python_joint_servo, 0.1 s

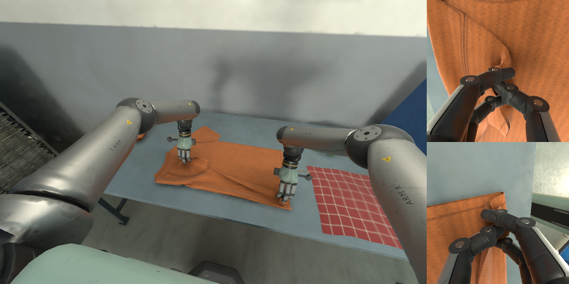R joints 91 11 -140 57 -75 51 -53, 494 -226 39, -57 -1 -82, -82 0 57, 0, tips 0 1 140, 23 -13 139, 0 15 149, -23 -7 141. L joints 90 13 -136 43 -72 42 -58, 602 268 48, -30 -1 -95, 95 1 -30, 0, tips 0 3 142, 23 14 139, 0 -11 150, -23 10 140. Torso joints 765. Base. Head 12 45. Camera 137 17 694, 69 15 -71, 21 -98 0
right.servo_j([1.580, 0.186, -2.447, 0.993, -1.313, 0.886, -0.924])
right.gripper.move(0.000)
right.move_thumb(0.000, 0.001, 0.140)
right.move_index(0.023, -0.013, 0.139)
right.move_middle(0.000, 0.015, 0.149)
right.move_ring(-0.023, -0.007, 0.141)
left.servo_j([1.572, 0.222, -2.377, 0.757, -1.250, 0.741, -1.021])
left.gripper.move(0.000)
left.move_thumb(0.000, 0.003, 0.142)
left.move_index(0.023, 0.014, 0.139)
left.move_middle(0.000, -0.011, 0.150)
left.move_ring(-0.023, 0.010, 0.140)
torso.move(0.765)
base.move(0.000, 0.000, 0.000)
head.move(0.209, 0.784)

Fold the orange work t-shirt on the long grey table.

right.servo_j([1.580, 0.185, -2.448, 0.991, -1.313, 0.887, -0.925])
right.move_thumb(0.000, 0.016, 0.130)
right.move_index(0.023, -0.012, 0.139)
right.move_middle(0.000, -0.009, 0.139)
right.move_ring(-0.023, -0.010, 0.139)
left.servo_j([1.573, 0.223, -2.376, 0.759, -1.251, 0.740, -1.020])
left.move_thumb(0.000, -0.016, 0.129)
left.move_index(0.023, 0.013, 0.140)
left.move_middle(0.000, 0.015, 0.138)
left.move_ring(-0.023, 0.011, 0.140)
